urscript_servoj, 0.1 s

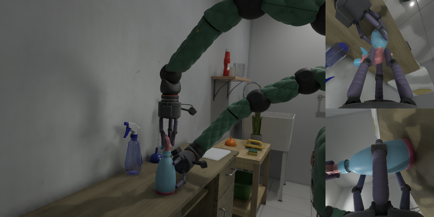R joints 3 97 9 36 70 70 -75, 628 151 66, 0 99 -14, 42 -13 -90, 91. L joints -2 48 14 71 -26 51 99, 635 154 189, -1 0 -100, -98 19 1, 26. Torso joints 297. Camera 219 910 395, 51 -86 -10, -86 -51 4
servoj([0.0604, 1.6954, 0.1616, 0.6306, 1.2160, 1.2221, -1.3021]) # right
rq_move(28) # right
servoj([-0.0312, 0.8425, 0.2441, 1.2321, -0.4581, 0.8928, 1.7194]) # left
rq_move(191) # left
set_torso([0.297])

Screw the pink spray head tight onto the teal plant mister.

servoj([0.0590, 1.6960, 0.1609, 0.6298, 1.2146, 1.2211, -1.3015]) # right
rq_move(63) # right
servoj([-0.0310, 0.8468, 0.2321, 1.2448, -0.4633, 0.8890, 1.3578]) # left
rq_move(230) # left
